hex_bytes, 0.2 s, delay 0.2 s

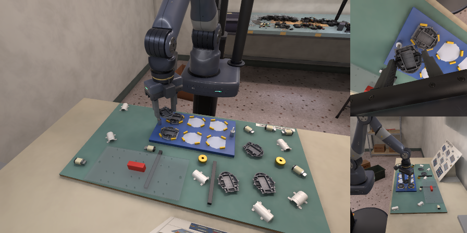R -43 384 501, 0 100 -1, 85 1 53, 53. Base. Camera 476, -2 63 77, 100 3 0

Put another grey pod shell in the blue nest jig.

6939849278088134729B0800800800
